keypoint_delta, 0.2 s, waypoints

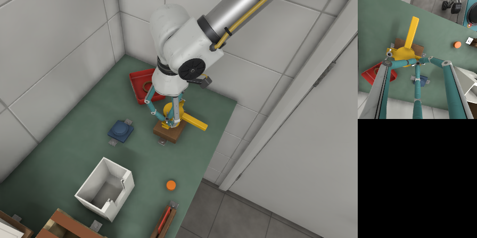R 13 573 378, 0 100 0, -62 0 -79, 11, tips 0 -10 199, 11 6 199, -11 7 199. Base. Camera 674, 7 83 55, 100 -8 0

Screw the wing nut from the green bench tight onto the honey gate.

R500500500500501481500501516t500507498i488495496m510494496 B500500500
